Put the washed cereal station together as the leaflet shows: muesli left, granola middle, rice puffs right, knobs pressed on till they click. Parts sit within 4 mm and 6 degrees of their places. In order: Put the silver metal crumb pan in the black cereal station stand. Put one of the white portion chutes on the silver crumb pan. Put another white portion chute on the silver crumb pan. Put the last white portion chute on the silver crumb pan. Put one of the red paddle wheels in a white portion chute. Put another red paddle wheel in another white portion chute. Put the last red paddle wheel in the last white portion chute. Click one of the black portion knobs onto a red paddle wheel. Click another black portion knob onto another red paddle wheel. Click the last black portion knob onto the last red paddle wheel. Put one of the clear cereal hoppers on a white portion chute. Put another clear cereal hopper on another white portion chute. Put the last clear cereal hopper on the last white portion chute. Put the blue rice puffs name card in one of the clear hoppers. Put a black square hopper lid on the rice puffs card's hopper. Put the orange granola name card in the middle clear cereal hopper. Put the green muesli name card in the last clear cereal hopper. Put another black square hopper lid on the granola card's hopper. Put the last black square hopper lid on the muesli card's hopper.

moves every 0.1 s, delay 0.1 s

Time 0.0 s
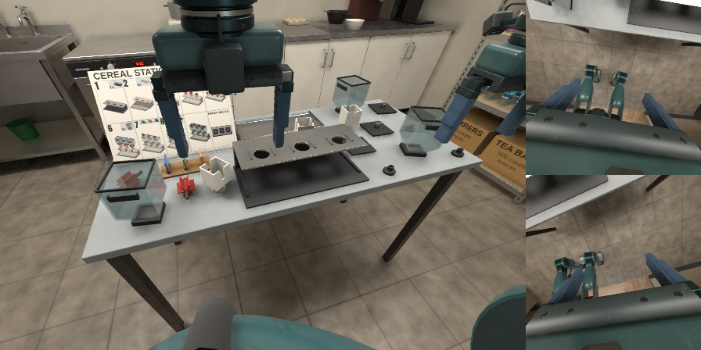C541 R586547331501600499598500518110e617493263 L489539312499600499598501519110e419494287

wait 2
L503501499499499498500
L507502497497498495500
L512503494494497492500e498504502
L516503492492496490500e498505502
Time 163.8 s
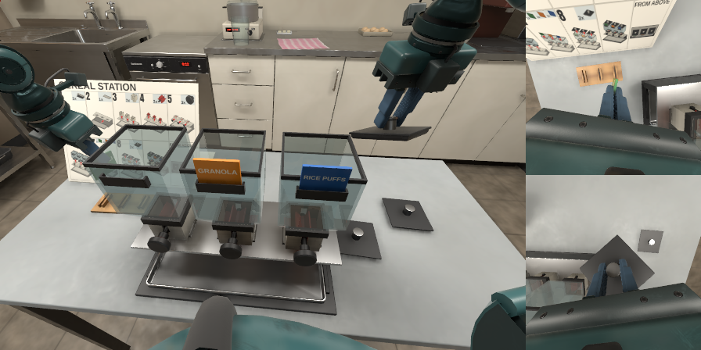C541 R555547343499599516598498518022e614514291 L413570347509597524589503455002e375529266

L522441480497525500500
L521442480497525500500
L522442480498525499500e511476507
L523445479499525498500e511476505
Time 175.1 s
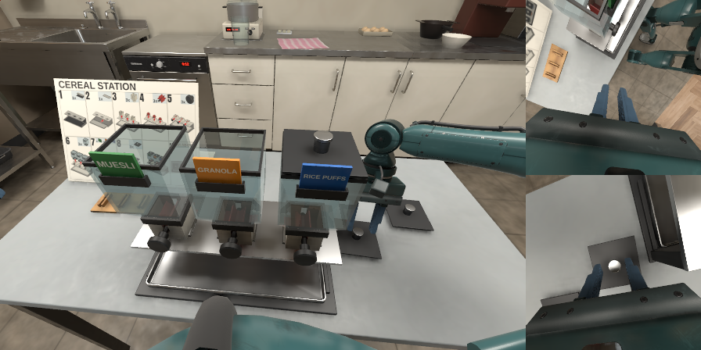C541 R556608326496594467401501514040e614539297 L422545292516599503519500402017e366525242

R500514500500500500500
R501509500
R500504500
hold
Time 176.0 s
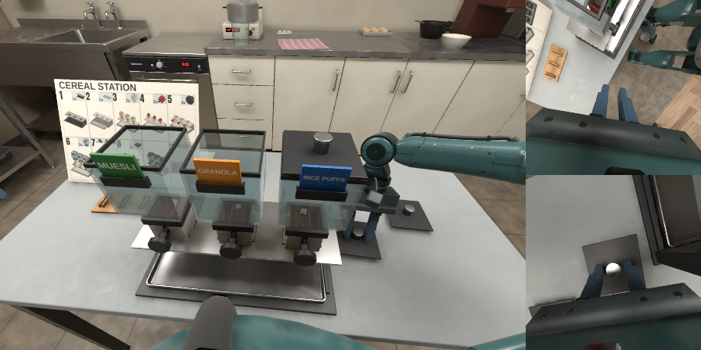C541 R555614326496594467401501514032e613541298 L422546292516599503519500402017e366525242

hold
hold
hold
R500500500500500500495
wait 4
R500495500
R500489499
R499478498
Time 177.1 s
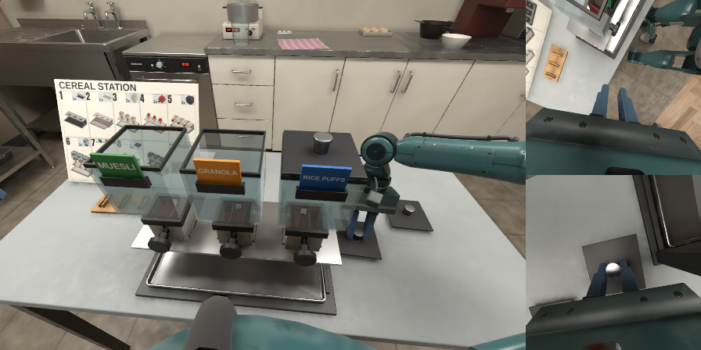C541 R555613326496594467401501514022e613541298 L422546292516599503519500402017e366525242

R498467496
R497454492
R495444488499499500500
R494438484e505480493
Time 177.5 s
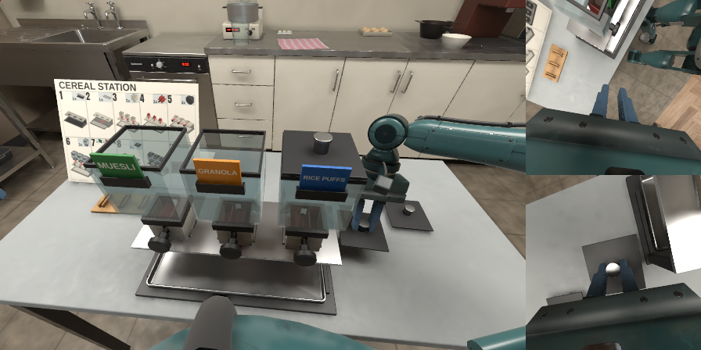C541 R555600324496594467401501514022e615537296 L422546292516599503519499402017e366525242

R494435482
R494434482
R494433482499499500500
R494434482e495479502
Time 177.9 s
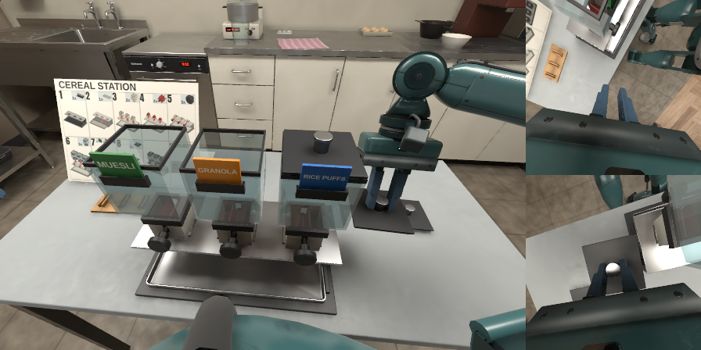C541 R552573318497594467401501513022e616529293 L422546292516599503519500402017e366525242

R493435482e493476503
R493437483500499500500e491473503
R492441484e489465500
R484450487499499500500e485462501
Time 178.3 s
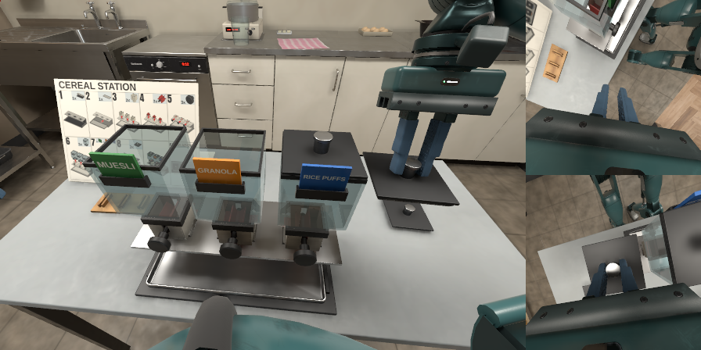C541 R550545310497594467401501512022e614519294 L422546292516599503519500402017e366525242

R473457489499499500500e478465507
R459472494e469471516
R447486499500499500500e461475521
R438496501499498500500e453478525
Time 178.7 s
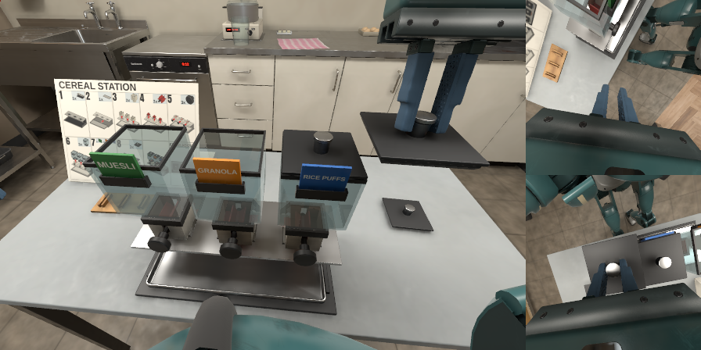C541 R539528306498594467401502511022e604505297 L422546292516599503519499402017e366525242

R434501502e448481524
R431503503500499501500e444484522
R432503504500499501500e442488518
R436503503500499501500e443491514
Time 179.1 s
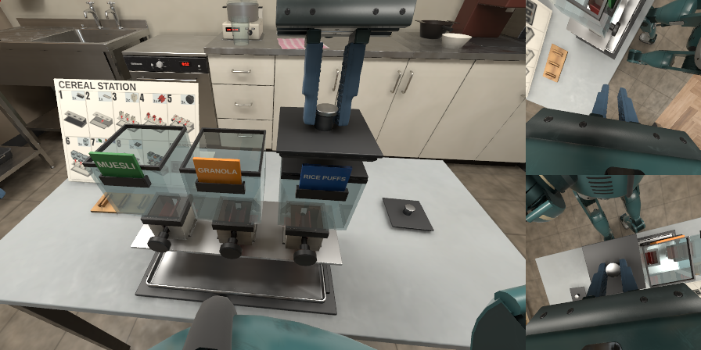C541 R512527306499594466400502509022e583496307 L422545292516599503519500402017e366525242

R444503503500499501500e449495509
R459503503e462497505
R474502502
R487501502
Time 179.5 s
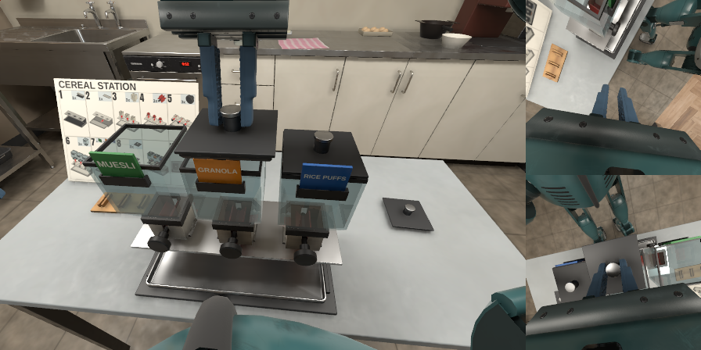C541 R489528307500594466400502507022e561493311 L422545292516599503519500402017e367525242

R495500501
hold
hold
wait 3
R501501504
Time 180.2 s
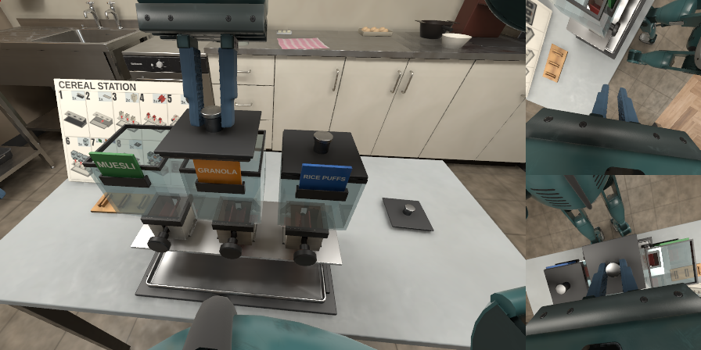C541 R485528308499594466400501507022e558493311 L422546292516599503519500402017e366525242

R502502510
R503505516501499500500
R503508519
R503510514501500500500
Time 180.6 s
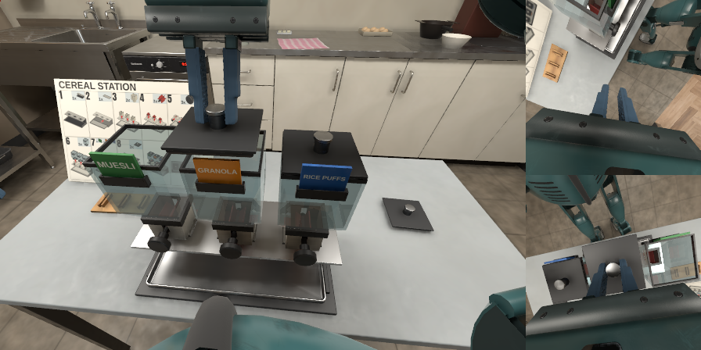C541 R486529311499594467400501507022e558494312 L422546292516599503519500402017e366525242

R502512508
R501513502e503503502
R500512500e502502501
R499511499e502502501
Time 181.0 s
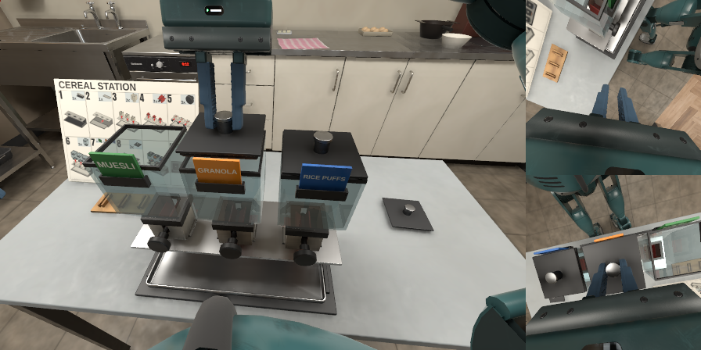C541 R487534315499594467400501507022e559497314 L422546292516599503519500402017e366525242

R499510499
R500508499
R500505499500501500500
hold
